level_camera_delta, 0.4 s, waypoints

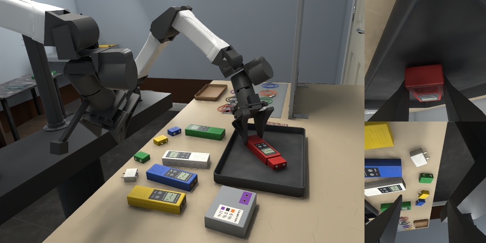R -189 276 567, 12 81 57, -88 -18 44, 62. L 184 405 751, 17 77 -61, 97 -1 26, 45. Camera 429, -3 40 92, 100 8 0

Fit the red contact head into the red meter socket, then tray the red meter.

R500500500500500500500 L500501499500500499512
